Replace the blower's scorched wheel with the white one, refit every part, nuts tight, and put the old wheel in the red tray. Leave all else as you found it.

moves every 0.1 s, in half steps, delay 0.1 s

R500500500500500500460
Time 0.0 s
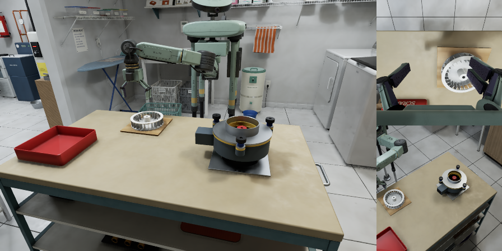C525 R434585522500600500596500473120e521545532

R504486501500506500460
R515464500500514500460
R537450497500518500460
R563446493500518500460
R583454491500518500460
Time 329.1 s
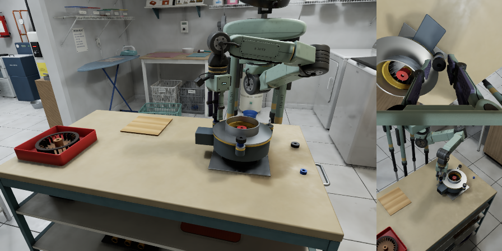C525 R525577442500600500452500588037e613534455

R500500500500390500500e501494504
R500500500500390500500e499502498
R500500500500390500500e499502498
R500500500500392500500e499504498
R500500500500392500500e499506498
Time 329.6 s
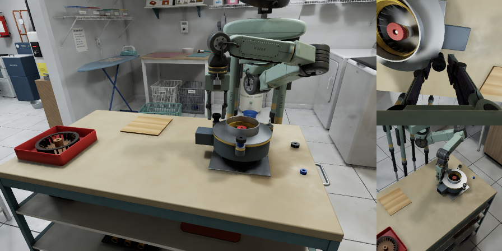C525 R525577442500600500400500493037e613534455

R500500500500392500500e500500500
R500500500500390500500e503498501
R500500500500392500500e501494504
R500500500501388502500
R500500500500408500500
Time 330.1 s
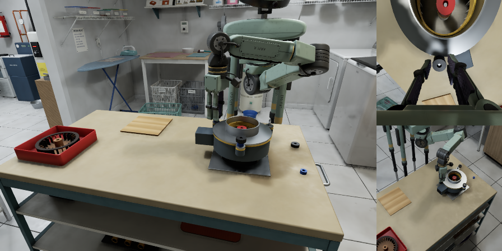C525 R525577442500600500446500416037e613534456

R500500500500450500500
hold
hold
hold
R500498500500500500480
hold
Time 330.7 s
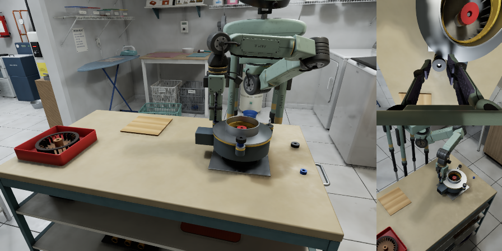C525 R525577442500600500475500403037e613529459

R500500500
hold
hold
hold
hold
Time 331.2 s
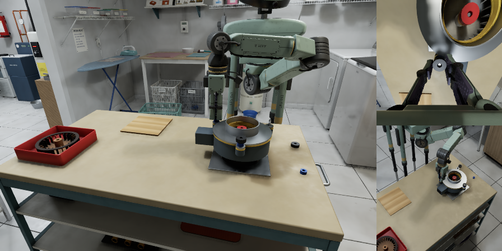C525 R525577442500600500476500403028e613529459

hold
R499500498500518500500
R499500498500560500500e498532480
R499500498500596500500
R499500498500610500500
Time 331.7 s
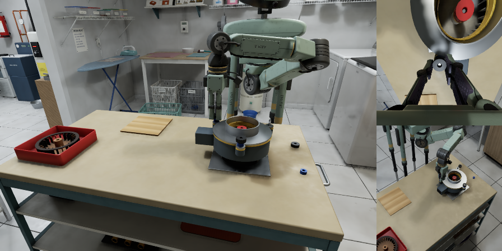C525 R525577442500600500448500415027e613534455

R499500498500608500500
R499500498500610500500
R499500498500610500500
R499500498500610500500e496516493
R499500498500612500500e499508496
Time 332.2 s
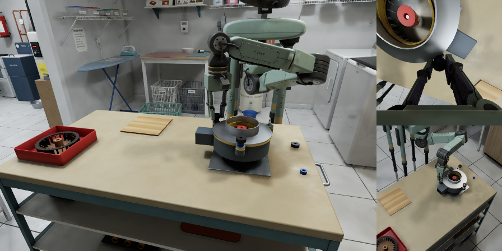C525 R526577442500600500401500490027e611542451

R497500499500610500500e500500500
R498500501500610500500e500502500
R498500501500610500500e501498502
R498500501500610500500e502502499
R498500501500612500500e503498501
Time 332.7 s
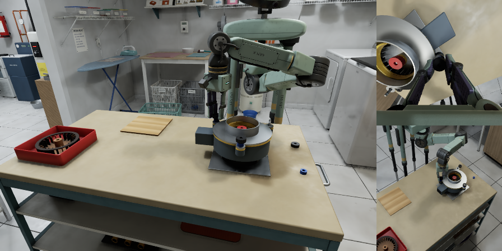C525 R526577442500600500449500586027e611543451

R498500501500610500500e502502499
R498500501500610500500e503498501
R500500500500608500500e502502499
R501500502500608500500e503498501
R501500502500610500500e502502499
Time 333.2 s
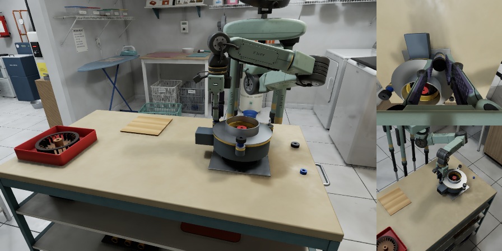C525 R525577442500600500539500592027e611543451

R501500502500612500500e503498501
R501500502500612500500e502502499
R501500502500612500500e503498501
R501500502500610500500e502502499
R500500500500608500500e503498501
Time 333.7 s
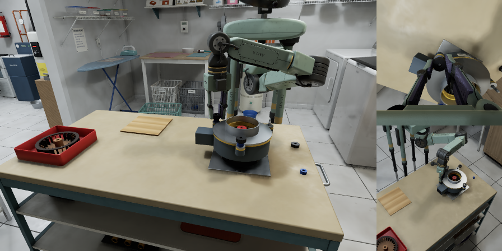C525 R525577442500600500599500513027e611543451

R502500499500610500500e502504499
R502500499500610500500e503500501
R502500499500612500500e499510496
R502500499500612500500
R502500499500592500500e496516493
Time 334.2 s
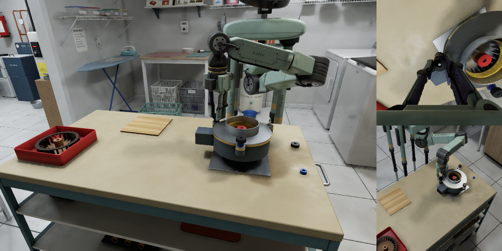C525 R525577442500600500562500421027e611544451

R502500499500548500500
hold
hold
R501500497500500500510
hold
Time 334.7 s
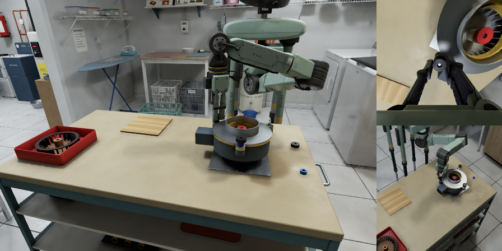C525 R525577442500600500524500403027e610546450

hold
hold
R498500501500496500500
R499500503500462500500
R501500502500420500500
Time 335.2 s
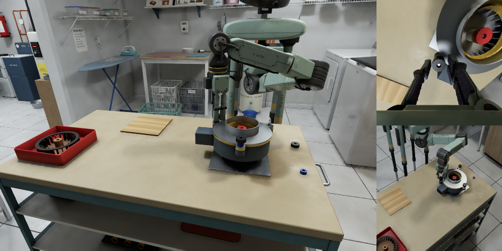C525 R525577442500600500525500403037e610546450

R500500500500396500500e512458519
R500500500500392500500
R500500500500390500500
R500500500501392502500
R500500500501388502500e505486509
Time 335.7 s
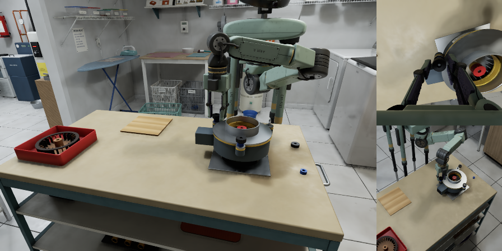C525 R525577442500600500595500469037e613534455

R500500500500390500500e499508496
R499500498502392499500e500500500
R500500500500390500500e500498500
R501498502500392500500e503498501
R500500500500392500500e499504498
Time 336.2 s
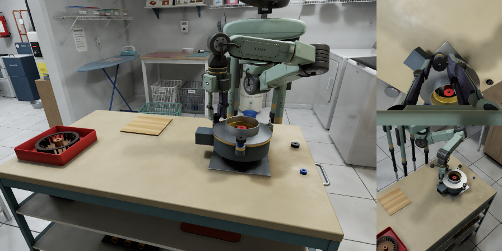C525 R525577442500600500581500558037e613534455

R499500498500390500500e499504498
R500500500500390500500e500502500
R500500500500390500500e501496502
R500500500500390500500e501496502
R500500500500392500500e501504497
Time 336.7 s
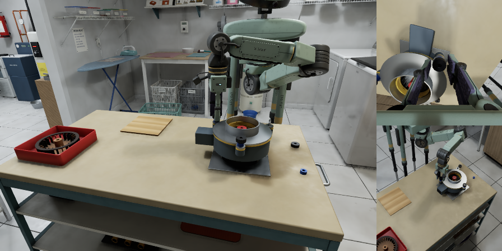C525 R525577442500600500480500598037e613534455

R500500500500392500500e501498502
R500500500500392500500e501498502
R500500500500392500500e501498502
R500500500500390500500e499504498
R500500500500390500500e499504498
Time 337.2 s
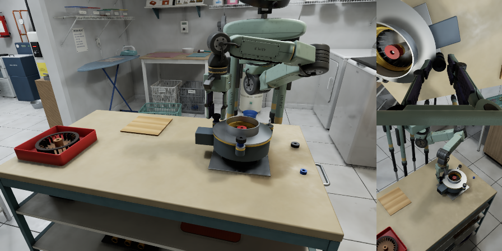C525 R525577442500600500410500544037e613534456

R500500500500392500500e499502498
R500500500500390500500e501496502
R501500502500392500500e501496502
R500500500500390500500e499504498
R500500500500428500500e500512494
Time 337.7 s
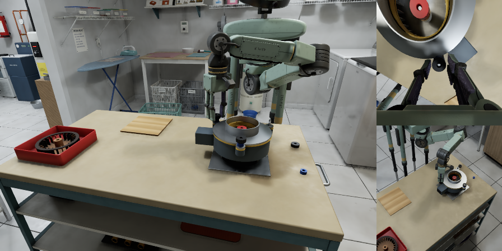C525 R525577442500600500417500445037e613534456

R500500500502470499500
hold
hold
R500500500500502500480
hold
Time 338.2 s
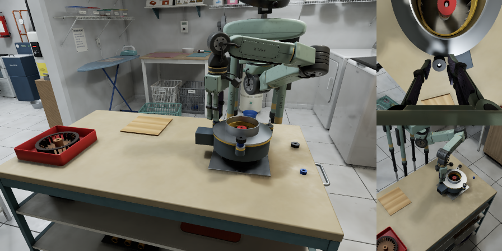C525 R525577442500600500439500421037e613535455

hold
hold
hold
hold
hold
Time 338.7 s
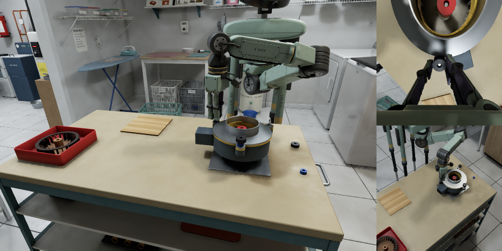C525 R525577442500600500438500421028e613535455

hold
R500500500500502500500
R500500500500536500500
R500500500498580501500
R500500500498604501500
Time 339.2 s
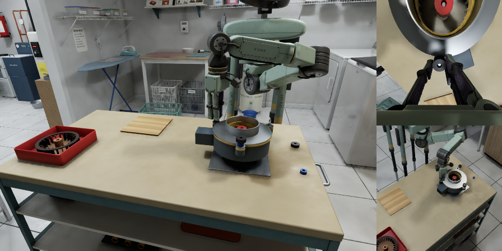C525 R525577442500600500430500429027e613536454

R500500500501608502500
R500500500501608502500e498518492
R500500500500610500500
R500500500500608500500e500498500
R500500500500608500500e503498501
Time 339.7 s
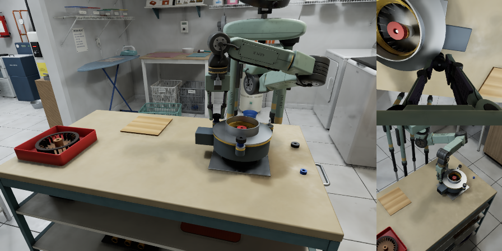C525 R526577442500600500402500522027e611544451

R500500500500610500500e503494503
R500500500500608500500e499504498
R500500500500608500500e503498501
R500500500500612500500e502504499
R500500500500608500500e503498501
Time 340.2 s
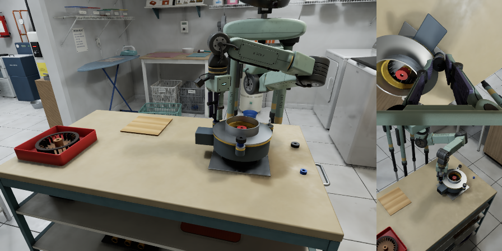C525 R525577442500600500478500598027e611543451

R500500500500610500500e499504498
R500500500500610500500e503498501
R500500500500608500500e502502499
R500500500500610500500e503498501
R500500500500610500500e502504499
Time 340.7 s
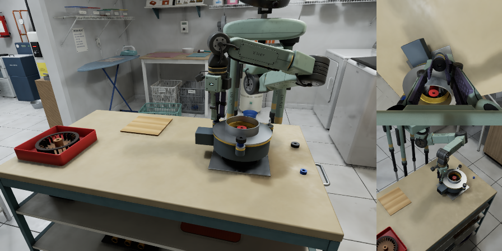C525 R525577442500600500565500576027e611543451

R500500500500612500500e501496502
R500500500500610500500e500500500
R500500500500610500500e503498501
R500500500500610500500e499504498
R500500500500608500500e503498501
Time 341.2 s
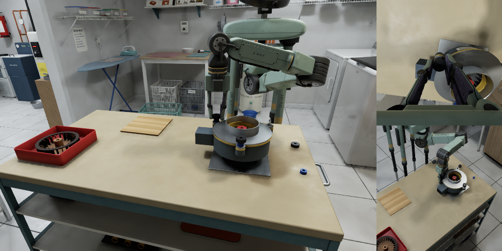C525 R525577442500600500598500482027e611543451

R500500500500610500500e499506498
R499500498500612500500
R499500498500608500500e499508496
R497500499501574502500
R497500499499530503500e505496503
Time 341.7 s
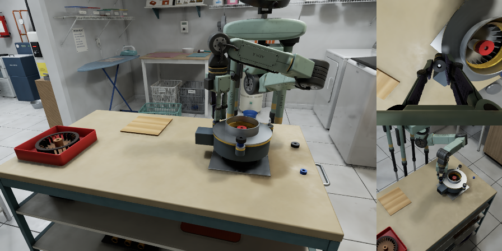C525 R526577442501600500531500405027e611545450

hold
hold
R500500500500500500500
hold
hold
hold
R498500501500500500518
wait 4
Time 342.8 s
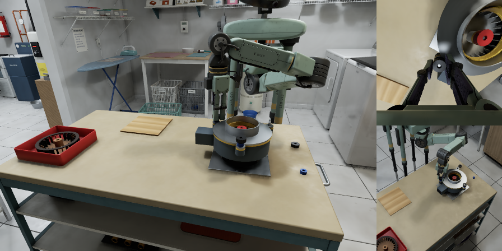C525 R526577442500600500526500403027e611544451

hold
R500500500
hold
hold
R500486500
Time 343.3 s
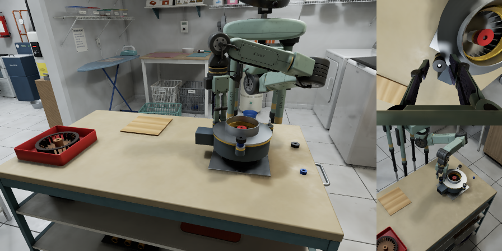C525 R526577442500600500525500403045e611544451

R499468498
R513464488500490500500
R536476474500476500500
R559486461500466500500
R571492453500462500500
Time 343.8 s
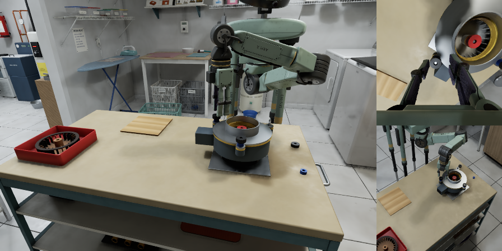C525 R531571438500600500537500407045e616541453

R574496448500462500500
R574498448500464500500
R576498449500464500500
R575500450499466498500e543496524
R576500447499464498500
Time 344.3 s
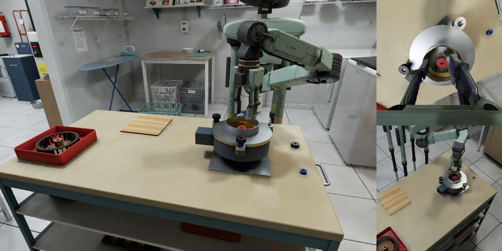C525 R549569426499600501564501423045e627542457

R575500450500464500500
R575500450500464500500
R575502450499466498500
R575508450499464498500
R573518450497464499500
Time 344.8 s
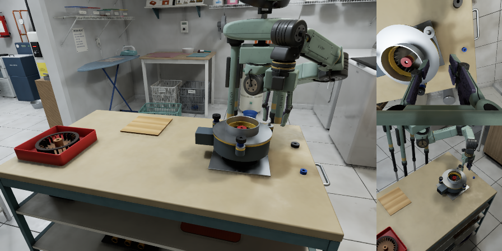C525 R570570412499600501586501449045e636542463

R566534455497464499500
R559552459500464500500
R544568467500464500500
R535578477499464498500
R522584485499464498500
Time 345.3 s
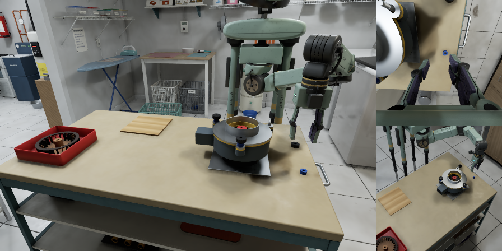C525 R587581400500600501598501481045e643547465

R514582490498464501500
R507572496498464501500
R504558499500466500500
R502536499500474500500
R500516500
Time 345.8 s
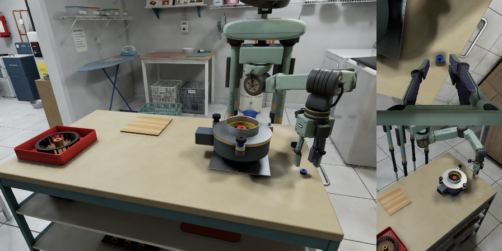C525 R591603397500600500598500518045e648557466

hold
R500498500
hold
R500506500
R500518500
R500522500
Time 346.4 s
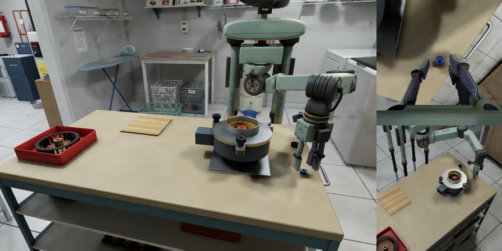C525 R591604397500600500598500520045e648557466

R500520500
R500512500
hold
hold
R500500500500500500464
hold
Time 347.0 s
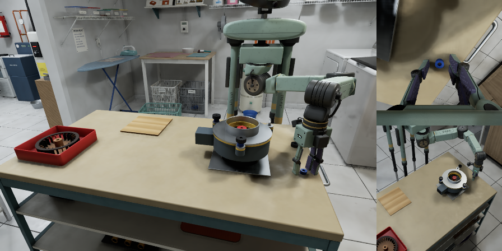C525 R591608397500600500598500520045e648559466

hold
hold
hold
hold
hold
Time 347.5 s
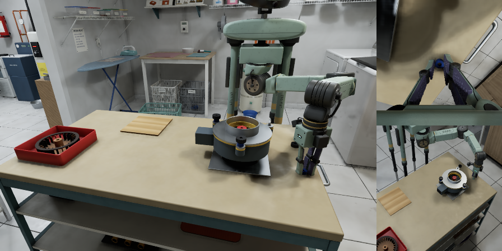C525 R591608397500600500598500520018e648559466

hold
hold
hold
hold
hold
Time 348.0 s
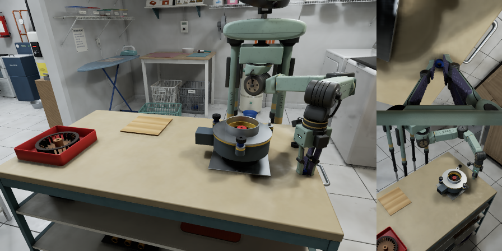C525 R591608397500600500598500520017e648559466

R501478502500484500500
R501452502500466500500
R498428507500452500500
R491416513500444500500
R484410524502440499500
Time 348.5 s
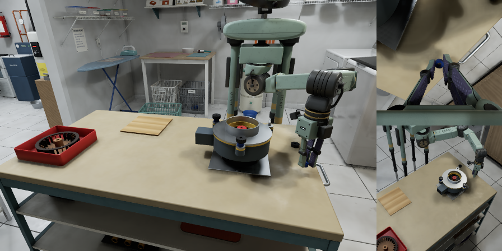C525 R591599398500600500591500542017e648554467

R479412534502440499500
R471420549500440500500
R464434559500440500500
R457448570502438499500e497442530
R455464577503440501500
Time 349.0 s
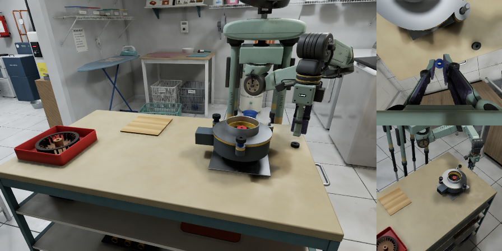C525 R584576409500600499554501584017e645539472

R455478579503440501500e503472522
R454488575501438502500e504488513
R465502557502438499500e504504501
R481512533502444499500e505512494
R491512513503466501500e503510497
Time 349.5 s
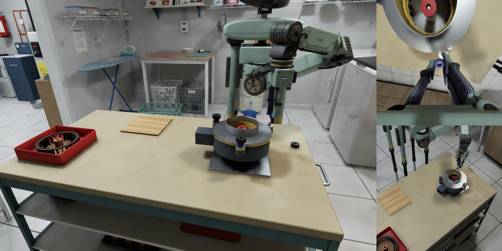C525 R573571428500600499499501600017e646531477

R497506503e502504499
Re502502499
hold
R500502500
R500510500
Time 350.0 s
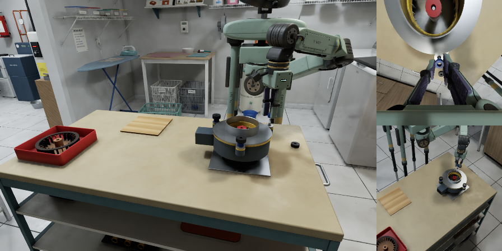C525 R571572430500600501484499599017e646532476

R500518500
R500520500
R500518500
R500516500
R500516500
